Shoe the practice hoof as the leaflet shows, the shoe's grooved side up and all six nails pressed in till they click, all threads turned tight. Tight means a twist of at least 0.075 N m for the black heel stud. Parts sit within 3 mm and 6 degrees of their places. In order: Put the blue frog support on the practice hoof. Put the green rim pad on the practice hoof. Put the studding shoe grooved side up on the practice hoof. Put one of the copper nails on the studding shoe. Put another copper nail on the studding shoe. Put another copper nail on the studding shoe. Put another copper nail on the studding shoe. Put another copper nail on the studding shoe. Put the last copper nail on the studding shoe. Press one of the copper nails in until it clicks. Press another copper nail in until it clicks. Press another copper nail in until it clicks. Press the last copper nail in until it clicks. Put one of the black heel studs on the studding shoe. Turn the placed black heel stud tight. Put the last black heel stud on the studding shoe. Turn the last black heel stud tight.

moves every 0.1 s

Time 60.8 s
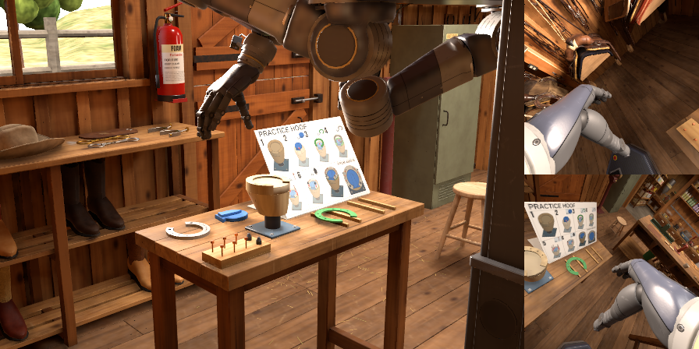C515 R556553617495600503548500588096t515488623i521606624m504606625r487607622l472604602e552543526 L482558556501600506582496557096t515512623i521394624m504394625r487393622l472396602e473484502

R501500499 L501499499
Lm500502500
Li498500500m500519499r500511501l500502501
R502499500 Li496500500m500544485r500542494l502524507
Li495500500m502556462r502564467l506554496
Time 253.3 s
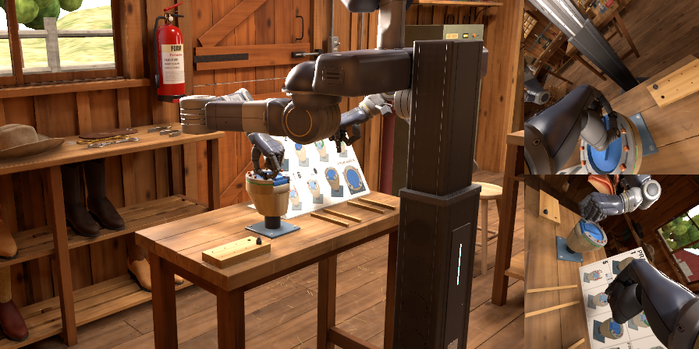C515 R560598690483597518402484493000t521544580i517548625m507544574r490540566l478539560e644607666 L503611649501600501429500571003t518466606i518441608m506455563r490457556l478458551e463557597

L500500498499520501500e511485517
hold
L500500498500502501500t500497498
hold
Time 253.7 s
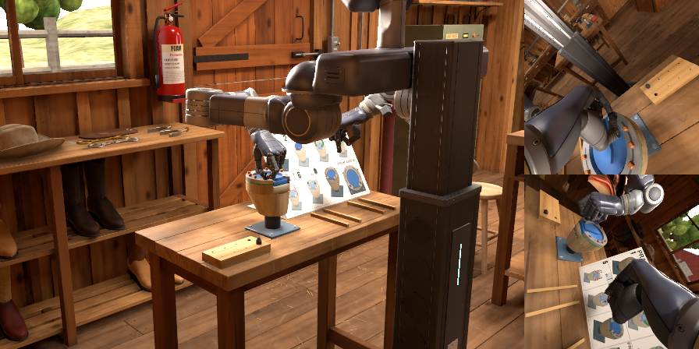C515 R560598690483597518402484493000t521544580i517548625m507544574r490540566l478539560e644607666 L503611649500600500439500579003t518467606i518441608m506455563r490457556l478458551e465553601

hold
hold
Le500515499
Le500526498
Le502525500
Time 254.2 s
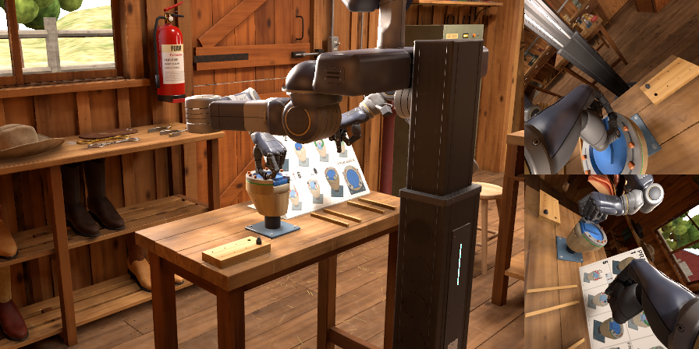C515 R560598690483597518402484493000t521544580i517548625m507544574r490540566l478539560e644607666 L503611649500600500439500579003t518467606i518441608m506455563r490457556l478458551e465559601

Lt500498499i501504498e503521501
L500500499t500499499i500502499
L500500499500499500500t500501500i500499500
L500500499500492500500t500502500i500498500e495490494
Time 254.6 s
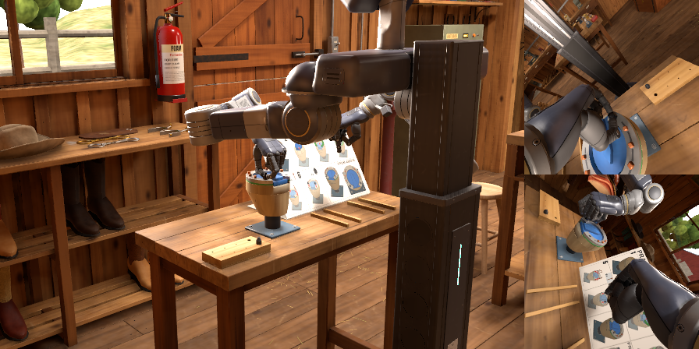C515 R560598690483597518402484493000t521544580i517548625m507544574r490540566l478539560e644607666 L503611648500600500438500579004t518467606i518441608m506455563r490457556l478458551e466564601

L500500499500483500500t500504502i500497500e490481488
L499500499500472500500t500505501i499496500e486485480
L499499499501463500500t499504500i499494500m500501505r500502503l500501501e483497471
L499499499501455500500i499496500m500501506r500502506l501502505
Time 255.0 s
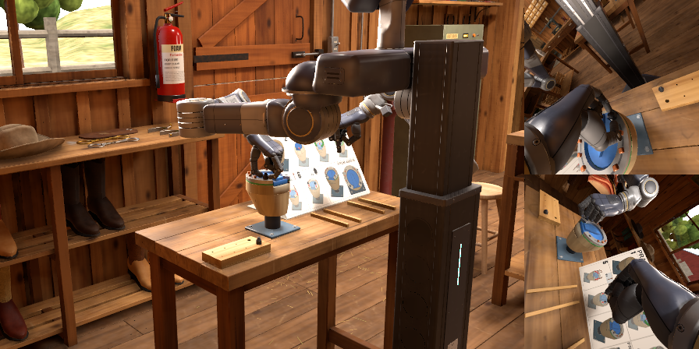C515 R560598690483597518402484493000t521544580i517548625m507544574r490540566l478539560e644607666 L503611649499600500412500548011t518472607i518436608m506455564r490458556l478458551e460559592

L499500499500450499500m500500506r500501504l500502504
L498500500500448499500m500500506r500499505l501502504e484508451
L498499500501448500500m500501505r500500505l500501504
L498499499501448500500m500501504r500501505e491492455
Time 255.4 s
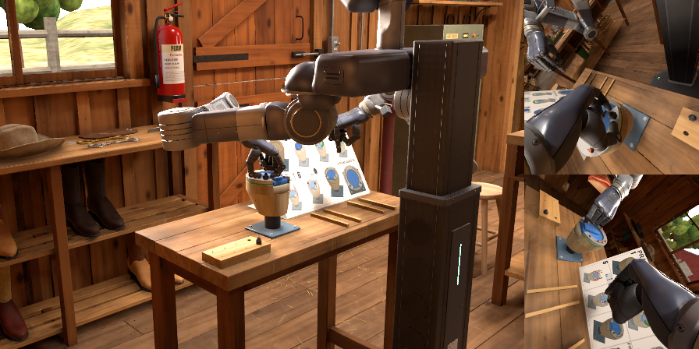C515 R559598690483597518402484493000t521544580i517548625m507544574r490540566l478539560e644607666 L502612649499600499404499471012t517473606i517434608m506456572r490459563l479461556e454562572

L499499498501449499500l500500503
L500499498501455499500e497476472
L500499499500462500500m500500501
L500499499500465500500
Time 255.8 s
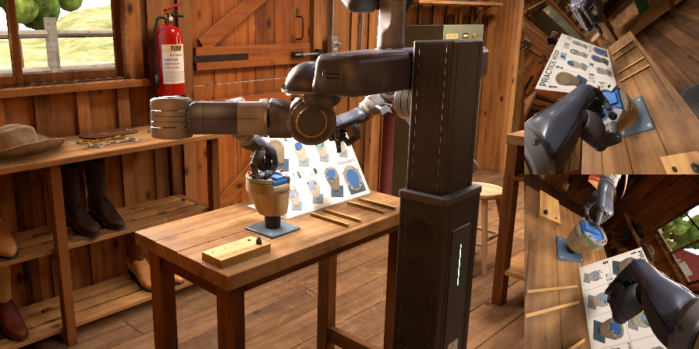C515 R560598690483597519402484493000t521544580i517548625m507544574r490540566l478539560e644607666 L501612649500600500445499417012t517473606i517434608m506456574r490460566l478461559e453551559

L500499499500467499500e502477498
L500500498500468499500e502487504
L501500498500468500500
L501499498500466500500
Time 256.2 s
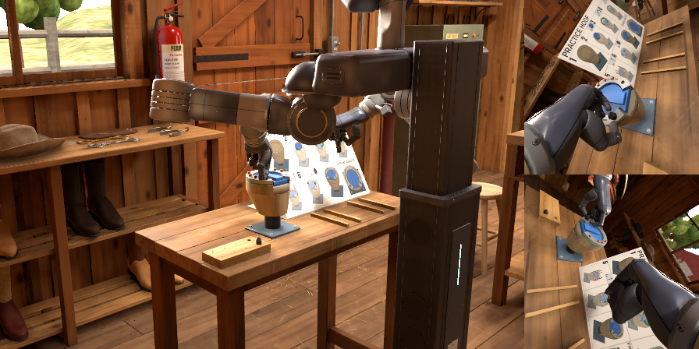C515 R560598690483597518402484493000t521544580i517548625m507544574r490540566l478539560e644607666 L501612648500600499491499400012t517473606i517434608m506457574r490460566l478461559e453544560

L500499499500461500500
L499499499500457500500e505507539
L500499499500453500500
L501500499500449500500e514507558
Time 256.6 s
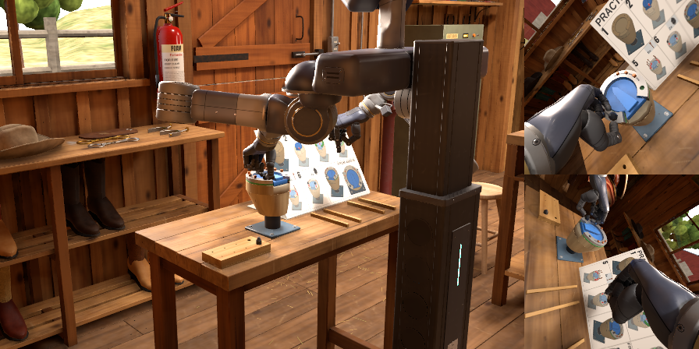C515 R559598690483597519402484493000t521544580i517548625m507544574r490540566l478539560e644607666 L501611648501600500553499415012t517473606i517434608m506457574r490460566l478461559e455547576

L501500499500447501500
L501500498499448501500e528495557
L502501497498452500500e529474546
L501501496499457500500e528468534
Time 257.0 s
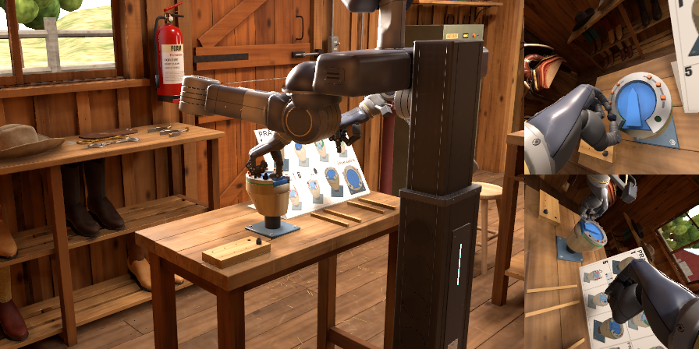C515 R560599690483597518402484493000t521544580i517548625m507544574r490540566l478539560e644607666 L502612648500600500597500476012t517473606i517434608m506457574r490460566l478461559e465544599

L500499497500467500500e523473522
L500498498499477500500e518479514
L500499499499487500500
hold
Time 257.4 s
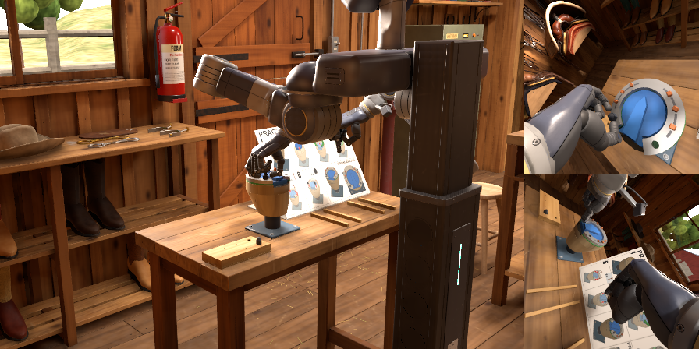C515 R560598690483597518402484493000t521544580i517548625m507544574r490540566l478539560e644607666 L502611647500600500599500514012t517473606i517434608m506457574r490460566l478461559e472535606

hold
hold
Lt500495500i500505500
L501500499501501500500
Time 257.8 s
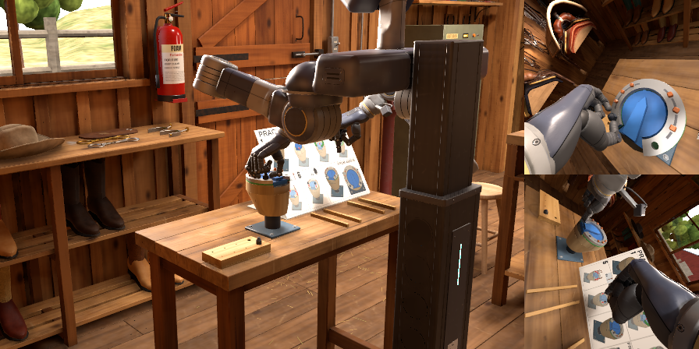C515 R560598690483597518402484493000t521544580i517548625m507544574r490540566l478539560e644607666 L502611647500600500599500514009t517471606i518436608m506457574r490460566l478461559e472535607

Li501505500
L500500498500502500500t500498500i500504500
L499499498500509500500i500503500e499494496
L499499498500518500500t500501499i500502499
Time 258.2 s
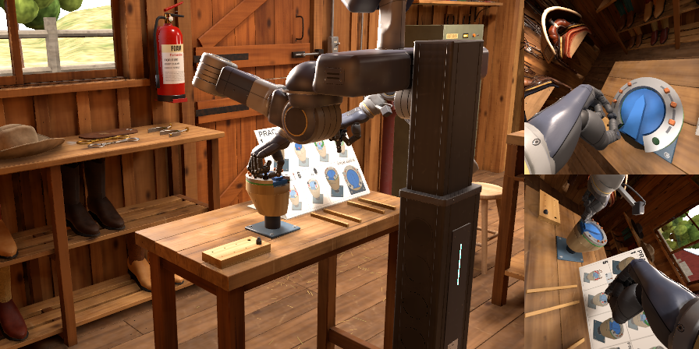C515 R560598690483597518402484493000t521544580i517548625m507544574r490540566l478539560e644607666 L502611648500600500600500503005t517468607i518440609m506457574r490460566l478461559e472534606

L499500499500529500500t501492495i502510494m500500498r500500498l501499498
L499500499500538499500t502484491i504516489m500500497r500500497e486488475
L499499499501545499500t502482490i504517489m500500497l501500497
L499499500501550500500m500500497r500500497l500500498
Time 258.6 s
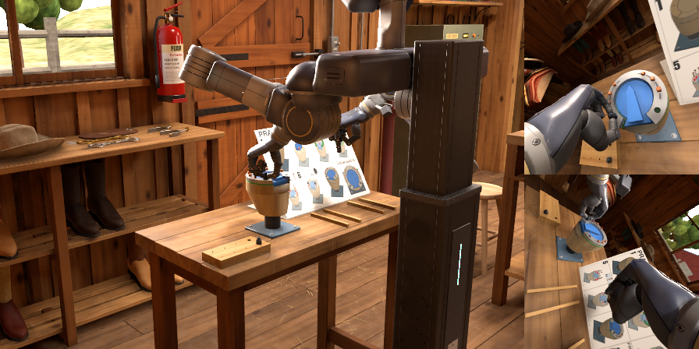C515 R560598690483597518402484493000t521544580i517548625m507544574r490540566l478539560e644607666 L501611647500600500584500445003t518467606i518443607m506457571r490460563l479461557e466529595

L500500501500552500500t501484491i503515492m500500497r500500497l500500498e473505446
L501500501500551500500t501486492i503513493m500500497r500500497l500500498
L500500501501545500500t501488494i502511495m500500497r500500497l501499498e481514448
L500500500500538500500t501490495i502509496m500500497l500499498e487512459
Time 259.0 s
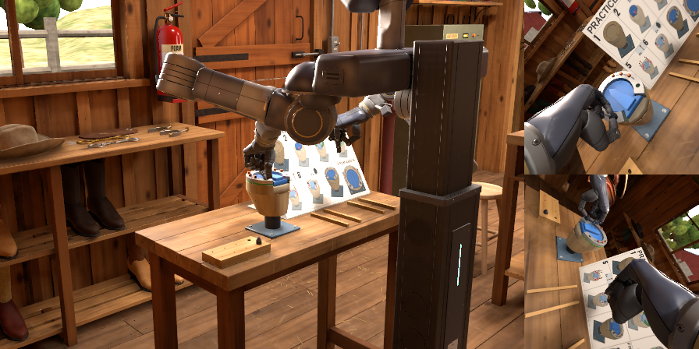C515 R560598690483597518402484493000t521544580i517548625m507544574r490540566l478539560e644607666 L501611648500600500526500403003t518467607i518442608m507456567r490460560l479460554e457532571

L501501500500535499500t500492496i501507497m500500497r500499497l500499498e492513468
L501501500500532499500t500494496i501506497m500500497l500500498e496508478
L500500500500530499500t500496497i501505498l500499498e497508485
L500500500500529500500t500497498i501504499m500499498r500499499
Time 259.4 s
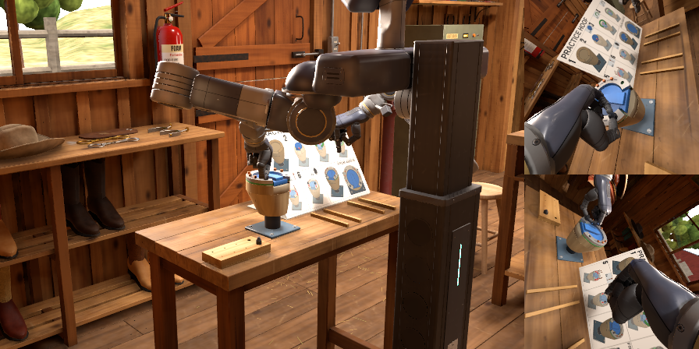C515 R560598690483597518402484493000t521544580i517548625m507544574r490540566l478539560e644607666 L501611649500600500477500403003t518467607i519442608m507456564r490459557l478459552e455536561

L500500500500529500500t500498498i501503499m500499499r499498499
L501500500500531500500i500503499m500499501r499498500l500500501
L501500500501533500500m500500502r500499501
L501500500501536500500t499499499i500502499m500500503r500500502l501501502
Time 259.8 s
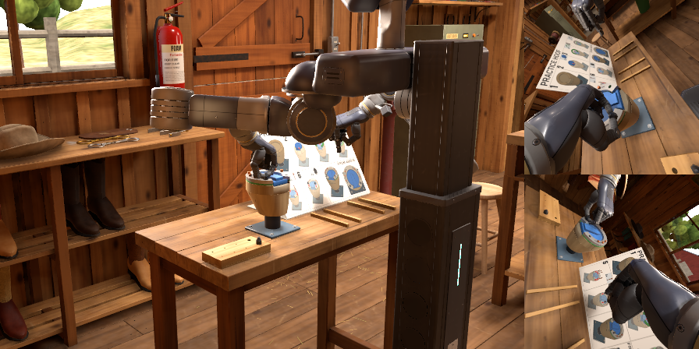C515 R560598690483597518402484493000t521544580i517548625m507544574r490540566l478539560e644607666 L502611649501600500435500424003t518467606i518442608m507456565r490458557l478459552e453548560

L502501500500543501500r500501502l501501502e501532525
L502501500500550501500m500500502r500501502e504520536
L502500499500553500500t500498498i501504498
L502500499500553500500t500497498i501505498m500500499r500500499l500500499e512508548
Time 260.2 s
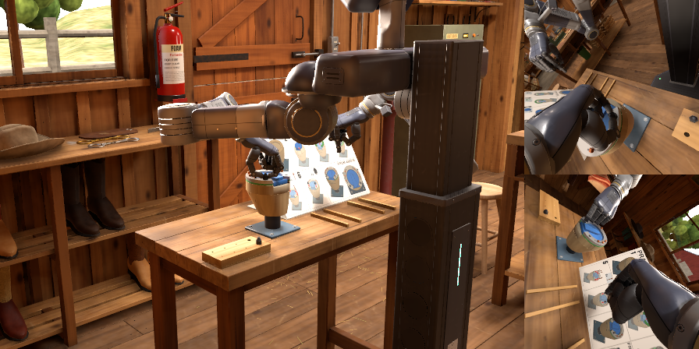C515 R560598690483597518402484493000t521544580i517548625m507544574r490540566l478539560e644607666 L502611649501600500401501490003t518467606i518441608m507456567r490459560l479460554e454559574

L502501499501553501500t500496498m500500498r500499498l500499498
L502500498501551501500i501506498m500500497e519495549
L501500498500547501500r500499498l500499498
L501500498500541501500i501505498m500499498e518493533
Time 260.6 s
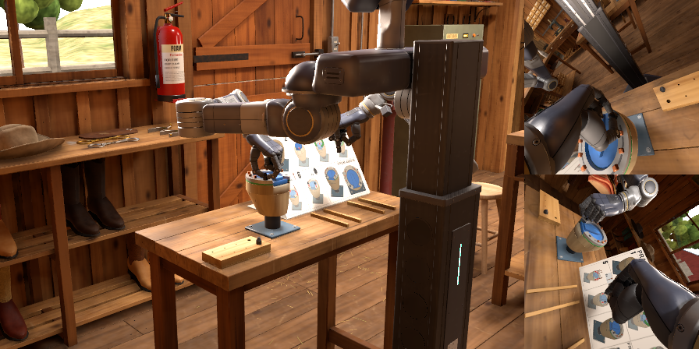C515 R560598690483597518402484493000t521544580i517548625m507544574r490540566l478539560e644607666 L503611649502600500420501560003t518467606i519442608m507456564r490458557l478458552e461558594

L501501498500531501500t500497498e515488526
L500501498500521502500t499498498i500503498e511484517
L499500498501510502500t499499499m500501501r500500501l501500501
L499500499501503501500m500501502l501501502
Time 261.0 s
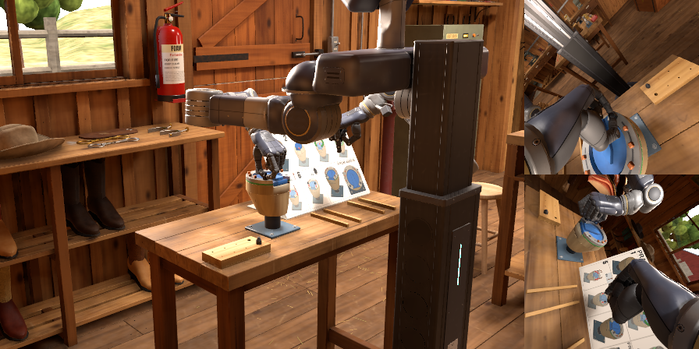C515 R560598690483597518402484493000t521544580i517548625m507544574r490540566l478539560e644607666 L503612649500600500439500579003t518467606i518442608m507455564r490457557l478458552e465553601

Lt500498499
Lt500497498i501505498
Lt500496498i501506498m500500499r500500499l500499499
hold
Lm500499498r499499498e500505500
Ll500500499e500516499
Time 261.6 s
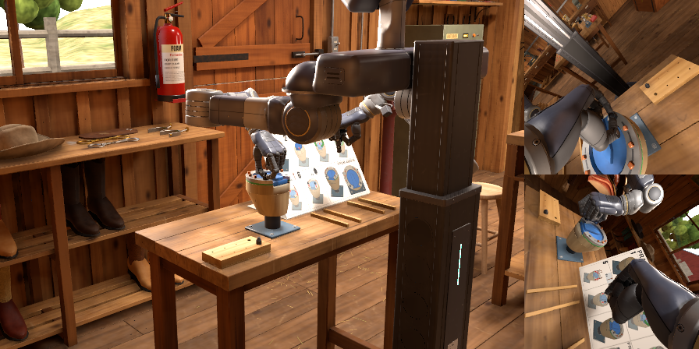C515 R560598690483597518402484493000t521544580i517548625m507544574r490540566l478539560e644607666 L503612649500600500439500579003t518467606i518442608m507455564r490457557l478458552e465554601

L500500499t500497498i501505497e501523500
Lt500498499i501504498e502525499
Lt500499499i501503499e503519501
Lt500499500i500501500
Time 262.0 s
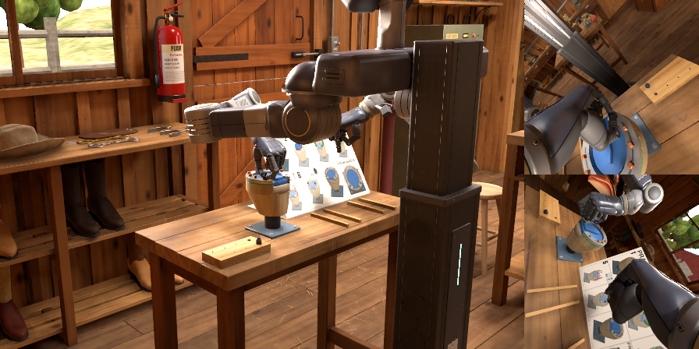C515 R560598690483597518402484493000t521544580i517548625m507544574r490540566l478539560e644607666 L503611649500600500439500579003t518467606i518441608m507455563r489457556l478458551e466564601

L500500499500497500500t500501500i500499500e499496500
L500500499500489500500t500503501i499498500e494488494
L500500499500480500500t500504500i500497500e490483488
L499500499500470500500t500506500i499493500m500500501r500501501l500500501e486489479
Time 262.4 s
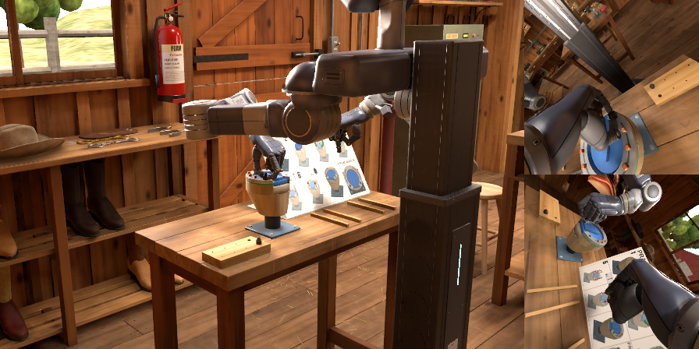C515 R560598690483597518402484493000t521544580i517548625m507544574r490540566l478539560e644607666 L503612649500600500427500568007t518469607i518439608m507455563r489457556l478458551e463559598

L499500499500460500500t499503500m500501505r500502504l500501504e483499470
L499500499500453499500i499496500m500502507r500501503l500501503
L498500498500449499500t501500500m500502508r500502506l501502505
L497500498501448499500i500501499m500500506l501500503
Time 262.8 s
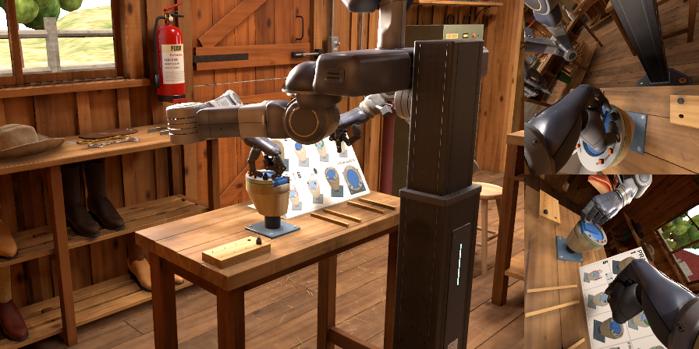C515 R560598690483597518402484493000t521544580i517548625m507544574r490540566l478539560e644607666 L503612649500600499400500505012t516472606i517433608m507457570r490459560l478460555e456561581

L498500499501448499500m500500504r500501505l500500503e488500451
L499499499500448500500r500500502l500500502
L499499498500450500500r500500502e495479464
L500499498501457499500r500500502
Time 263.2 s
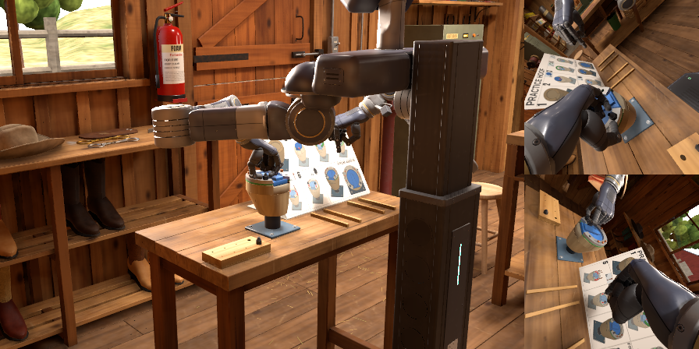C515 R559598690483597518402484493000t521544580i517548625m507544574r490540566l478539560e644607666 L502612649500600499426499433011t517472606i517434608m507457574r490460565l478460558e453556562

L500499499501464499500l501500501
L500499499500466500500m500500501
L500499499500467500500l501501501
L501499498500468499500e503487507
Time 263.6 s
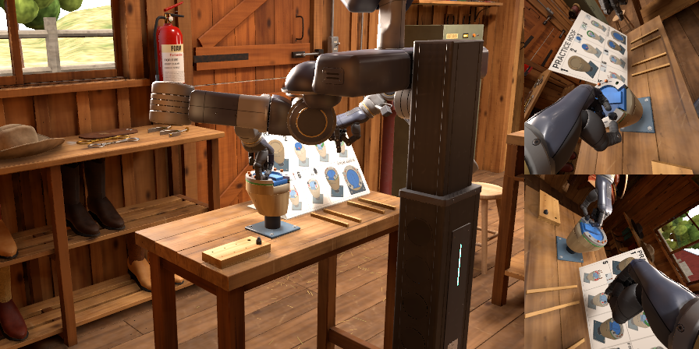C515 R559598690483597518402484493000t521544580i517548625m507544574r490540566l478539560e644607666 L501612649500600500471500404011t517472606i517434608m507457574r490460566l479460559e453544559

L501500498500468499500
L500500499500464500500
L500499499500460500500
L500499499500456500500e505507542
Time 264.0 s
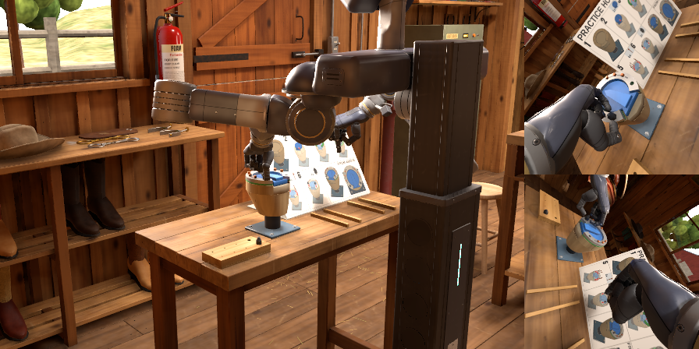C515 R560598690483597519402484493000t521544580i517548625m507544574r490540566l478539560e644607666 L501612648501600500525499403011t517472606i517434608m507457574r490460566l479461560e453546566

L500499499500452500500
L500500499500449500500e517509559
L501500498499447501500e524507561
L502500497499448501500e528490555
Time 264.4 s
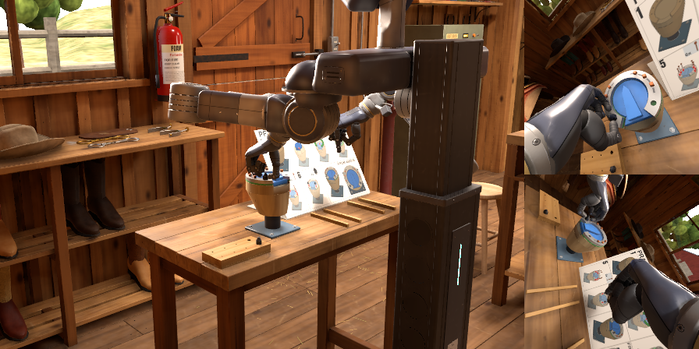C515 R560598690483597519402484493000t521544580i517548625m507544574r490540566l478539560e644607666 L501612648501600501585500447011t517472606i518435607m507457574r490460566l479461560e459549591

L501501496498453500500e530472543
L500501497498460500500i500499501e527469531
L500499498499469500500e521475520
L500499498500479500500e515482512
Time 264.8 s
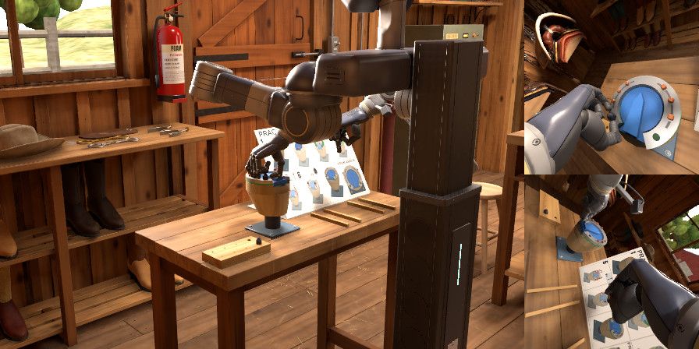C515 R560598690483597518402484493000t521544580i517548625m507544574r490540566l478539560e644607666 L502612648500600500600500505011t517472606i518434608m507457574r490460566l479461560e470537605

hold
L500499499500498500500
hold
hold
L501500498t500495500i500505500
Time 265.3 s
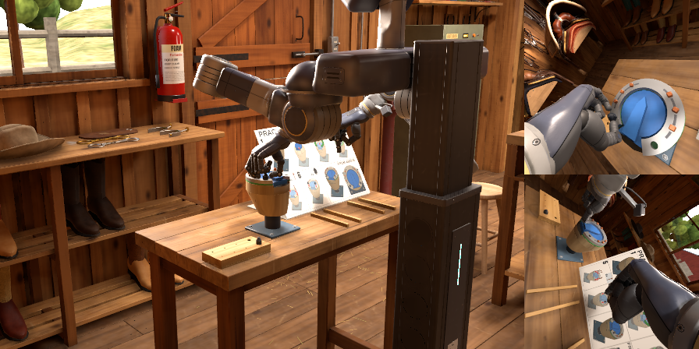C515 R560598690483597518402484493000t521544580i517548625m507544574r490540566l478539560e644607666 L502612648500600500599500514011t517472606i518434608m507457574r490460566l479461560e472535607

hold
Li500505500
L500500499500502500500i500504500
L499500499500509500500t500499500
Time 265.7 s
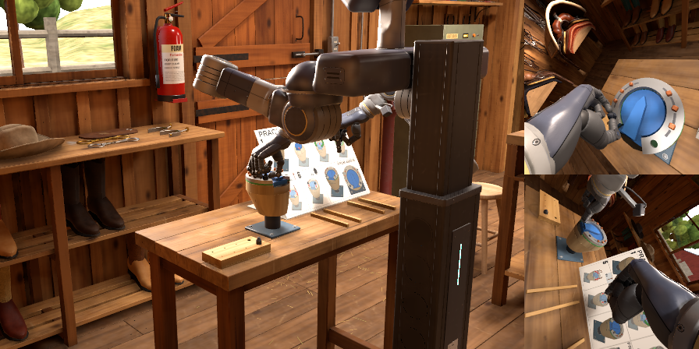C515 R560598690483597518402484493000t521544580i517548625m507544574r490540566l478539560e644607666 L502612648500600500599500512004t517467606i518439608m507457574r490460566l479461560e472535607

L499499498500517500500i500501500e495493491
L499499499500528500500t501494497i502508496m500500498r500500498l500500499
L499500499500537500500t501486492i503515490m500500497r500500497l500500497e486487476
L499500499501544500500t502483490i504517489m500500497l501500497
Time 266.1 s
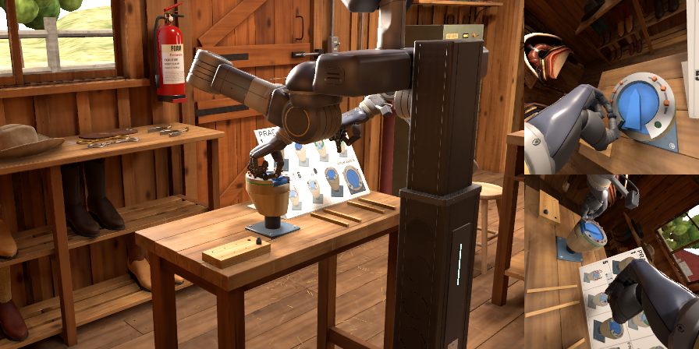C515 R560598690483597518402484493000t521544580i517548625m507544574r490540566l478539560e644607666 L502612647500600499596500472002t518467606i519442607m507457573r490460565l479461558e468531600

L500499501501550499500t502486492i502514492m500500497r500500497l501499497e479488456
L501501502500552499500m500500497r500500497l501499497e473503447
L501501501500551499500t500487493i502512494m500500497
L500500500500545499500t500490494i502510495m500500497r500500497l500500498e482512448
